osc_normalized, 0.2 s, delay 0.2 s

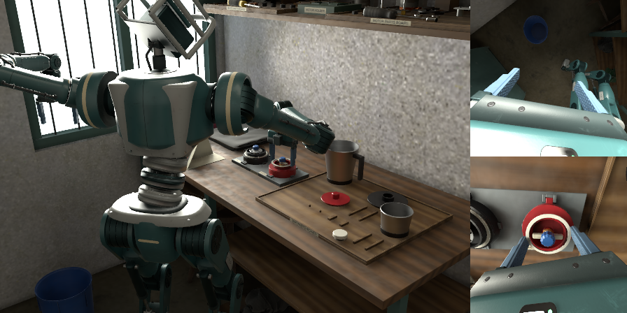R 478 -288 68, 0 0 -100, -42 -91 0, 83. L 195 476 285, -1 0 -100, 17 -99 0, 110. Base. Camera -1211 -536 779, 90 23 -38, 24 -97 -3

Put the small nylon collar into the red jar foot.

[0.001, 0.001, -0.014, -0.001, -0.001, 0.218, -0.34, 0.000, 0.000, 0.000, 0.000, 0.000, 0.000, -1.00, 0.000, 0.000, 0.000]
